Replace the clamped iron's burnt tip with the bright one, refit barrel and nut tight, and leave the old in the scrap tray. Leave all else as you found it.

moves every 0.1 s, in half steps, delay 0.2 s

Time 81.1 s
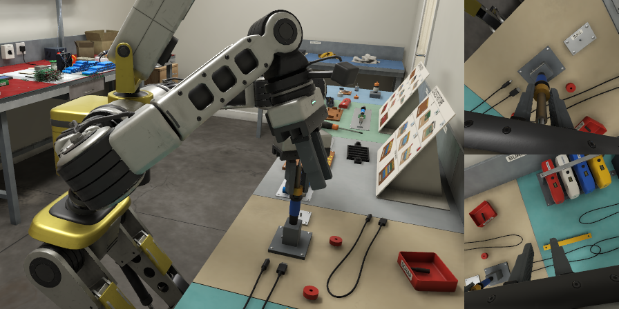C520 R538562393538591482458500409028e464552374 L541597459500600500594500533024e531558528

L501502502500406500500
L501500502500390500500
L500500500500386500500
L500500500500386500500
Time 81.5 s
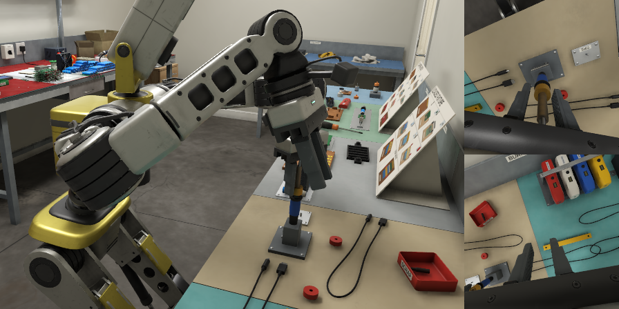C520 R538562393538591482458500409028e464552373 L541597459500600500572500569035e531558528

L500500500500386500500
L500500500500386500500
L500500500500386500500e498488504
L500500500500386500500
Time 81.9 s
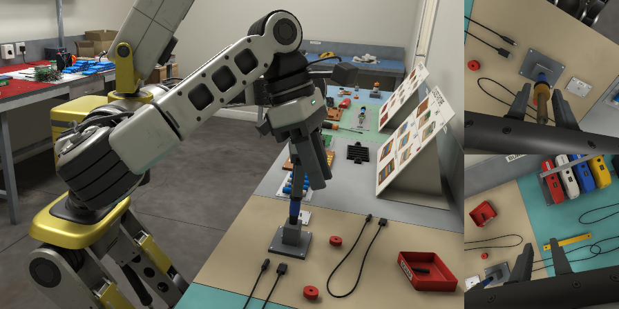C520 R538562393538591482458500409028e464552373 L541597459500600500498500600035e531557529

L498500501500386500500
L500500500500386500500
L500500500500386500500
L500500500500386500500
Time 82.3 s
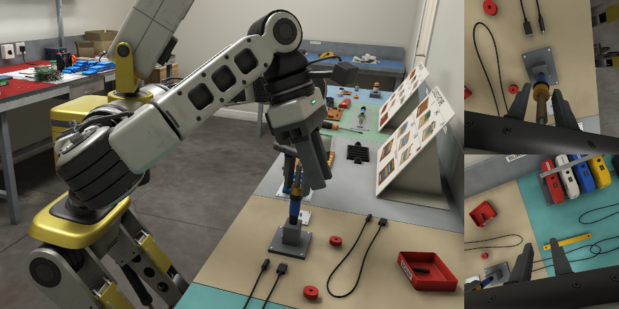C520 R538562393538591482458500409028e464552373 L541597459500600500425500566035e530554529

L500500500500386500500
L500498500500386500500
L500500500500386500500
L501500502502386499500
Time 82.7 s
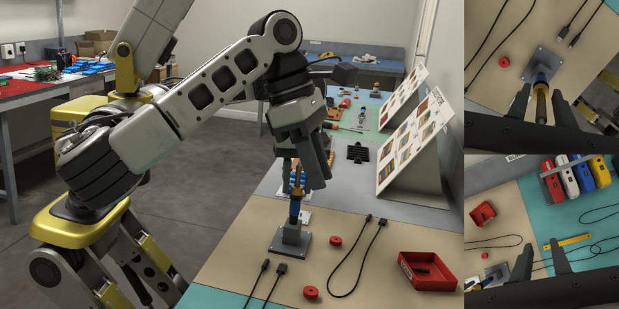C520 R538562393538591482458500409028e464552373 L541597459500600500401500489035e530553529

L501500502500386500500
L500500500500386500500
L500500500500386500500
L499500498500386500500e493480501
